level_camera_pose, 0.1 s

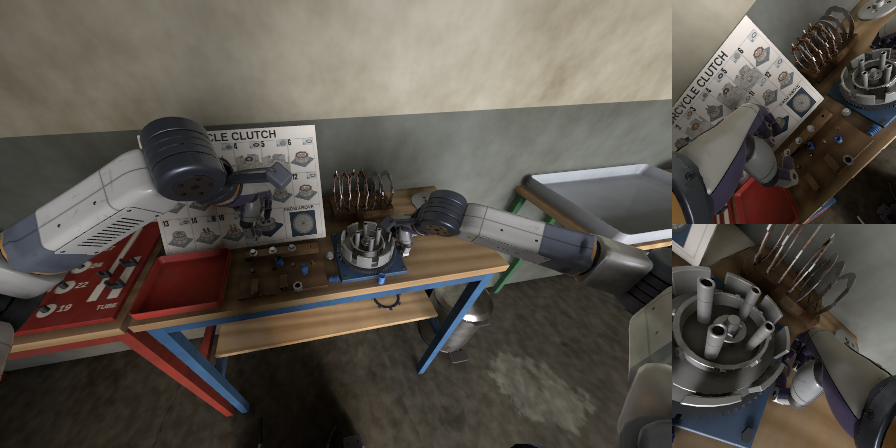R 171 472 453, 0 100 0, -17 0 99, 12, tips 17 27 107, 18 66 108, 6 43 74, -10 40 66, -21 39 59. L -147 315 352, 1 100 0, -9 0 -100, 24, tips 16 -19 107, 16 -74 108, 6 -43 74, -10 -41 66, -22 -39 60. Base. Camera 1307, 0 65 76, 100 0 0
R543618363500600500483500599012t500500500i500500500m500500500r500500500l500500500 L463579338501600500491500400024t500500500i500500500m500500500r500500500l500500500 B500500500

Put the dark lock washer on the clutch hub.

R543618363500600500483500598008t500503500i500494500 Li500499500
